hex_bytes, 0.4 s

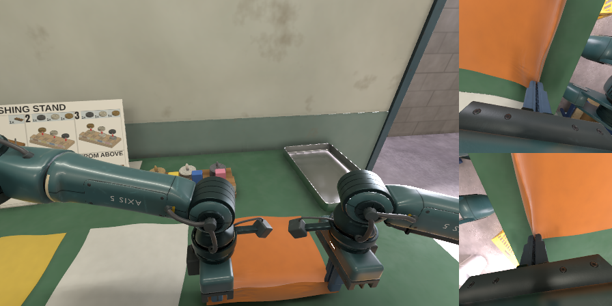R 199 422 215, 1 100 -7, -9 7 99, 3. L -24 422 198, 0 100 -8, 12 -8 -99, 3. Base. Head -6 31. Camera 466, 0 52 85, 100 0 0

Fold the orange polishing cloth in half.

7FC8C670089A805806FF37FE742712764811802FF2800800800800800
